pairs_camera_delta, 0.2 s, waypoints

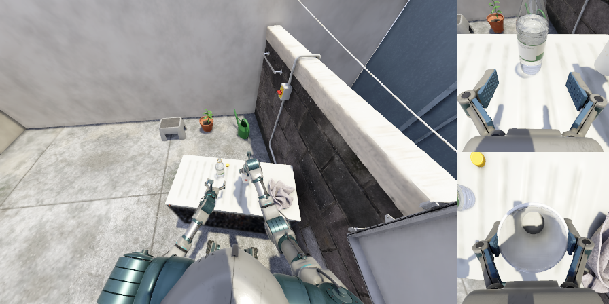R 126 132 1027, 0 27 96, 100 -3 1, 78. L -78 190 1005, 17 -48 86, 98 15 -12, 96. Base. Head 8 52. Camera 1655, 0 -61 -79

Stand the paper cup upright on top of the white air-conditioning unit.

R: position x=-6 y=+15 z=+34 rotation rx=+0.5 ry=-0.3 rz=-0.1 grip=-1 | L: position x=+4 y=-46 z=+43 rotation rx=+5.0 ry=+0.8 rz=-0.5 | base forward=+0 left=+0 turn_left=+0.0
